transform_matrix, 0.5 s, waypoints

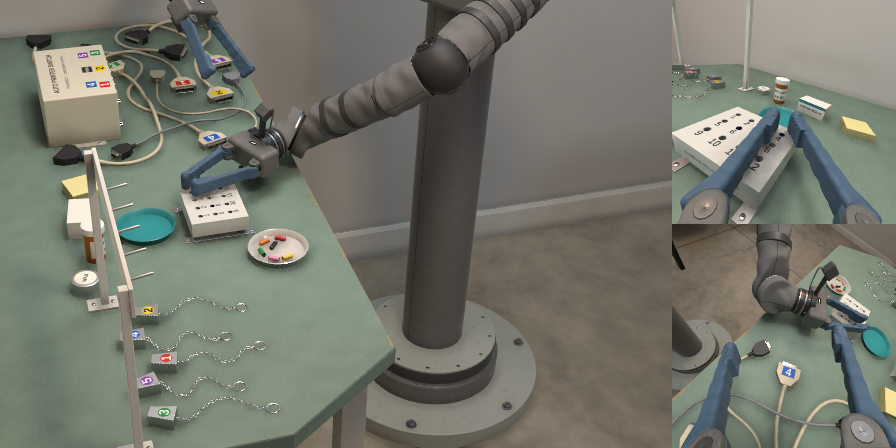R 453 -241 147, 14 77 -62, 92 13 38, 124. L 689 -109 59, 99 -14 -3, -14 -99 2, 12. Camera 1866 1102 1128, -66 -50 -57, -62 79 3
right matrix: -0.371 0.917 0.145 0.453 0.626 0.132 0.768 -0.241 0.686 0.375 -0.623 0.147; gripper: 0.124
left matrix: 0.035 -0.139 0.990 0.689 0.012 -0.990 -0.139 -0.109 0.999 0.017 -0.033 0.059; gripper: 0.012

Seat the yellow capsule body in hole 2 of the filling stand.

right matrix: -0.370 0.918 0.145 0.453 0.626 0.131 0.769 -0.241 0.686 0.375 -0.623 0.147
left matrix: 0.360 -0.166 0.918 0.693 -0.085 -0.986 -0.145 -0.070 0.929 -0.026 -0.369 0.072; gripper: 0.000
